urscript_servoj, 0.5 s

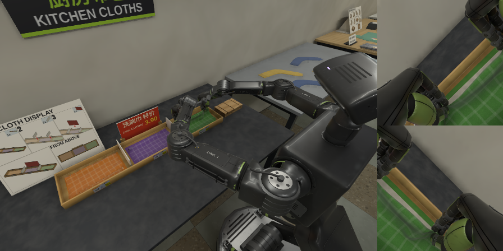R joints 84 21 -87 67 -123 55 -136, 679 -81 78, 8 1 -100, 98 20 8, 1, tips 15 29 124, 21 44 123, 5 46 125, -13 47 122, -28 49 109. L joints 86 20 -93 66 59 -53 45, 678 78 74, 8 0 -100, -98 20 -8, 0, tips 15 -33 124, 20 -45 124, 4 -44 124, -13 -47 122, -28 -49 109. Torso joints 351. Base. Camera -18 543 764, 60 -44 -66, -61 -80 -2
servoj([1.4631, 0.3652, -1.5268, 1.1669, -2.1539, 0.9618, -2.3793]) # right
rq_move(254) # right
set_thumb([0.015, 0.029, 0.124]) # right
set_index([0.021, 0.044, 0.123]) # right
set_middle([0.005, 0.046, 0.125]) # right
set_ring([-0.013, 0.047, 0.122]) # right
set_little([-0.028, 0.049, 0.109]) # right
servoj([1.5082, 0.3538, -1.6202, 1.1593, 1.0343, -0.9266, 0.7915]) # left
rq_move(255) # left
set_thumb([0.015, -0.033, 0.124]) # left
set_index([0.020, -0.045, 0.124]) # left
set_middle([0.004, -0.044, 0.124]) # left
set_ring([-0.013, -0.047, 0.122]) # left
set_little([-0.028, -0.049, 0.109]) # left
set_torso([0.351])
set_base([0.000, 0.000, 0.0000])

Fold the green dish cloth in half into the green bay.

servoj([1.3880, 0.3116, -1.5523, 1.0367, -2.2468, 0.8149, -2.3631]) # right
rq_move(255) # right
set_thumb([0.016, 0.038, 0.121]) # right
set_index([0.020, 0.041, 0.123]) # right
set_middle([0.004, 0.044, 0.124]) # right
set_ring([-0.013, 0.048, 0.122]) # right
set_little([-0.027, 0.049, 0.109]) # right
servoj([1.4337, 0.2984, -1.6589, 1.0264, 0.9560, -0.7767, 0.8083]) # left
set_thumb([0.016, -0.040, 0.121]) # left
set_index([0.020, -0.041, 0.122]) # left
